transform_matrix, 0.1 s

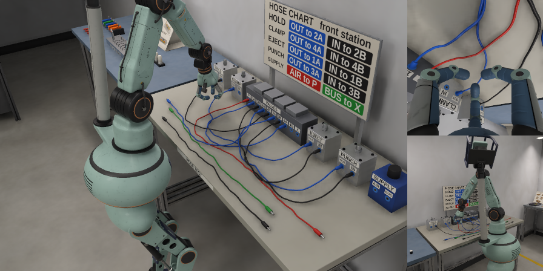R 390 144 84, 22 9 -97, -36 93 1, 24, tips 0 -20 133, 17 10 133, -17 10 133. Base. Camera -400 -1325 1004, 37 74 -56, 87 -48 -7
matrix: -0.905 -0.364 0.221 0.390 -0.352 0.931 0.094 0.144 -0.240 0.008 -0.971 0.084; gripper: 0.024; thumb: 0.000 -0.020 0.133; index: 0.017 0.010 0.133; middle: -0.017 0.010 0.133
base: 0.000 0.000 0.000

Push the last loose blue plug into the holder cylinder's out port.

matrix: -0.902 -0.396 0.176 0.364 -0.381 0.918 0.112 0.192 -0.206 0.034 -0.978 0.084; index: 0.018 0.011 0.132
